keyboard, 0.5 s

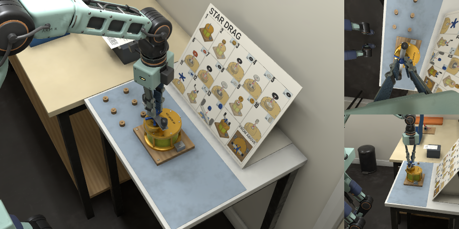R -37 912 804, 0 100 0, 56 0 83, 17. Base. Camera 1857, 1 76 65, 100 -1 0

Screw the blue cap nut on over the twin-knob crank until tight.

> w1 e60 x17
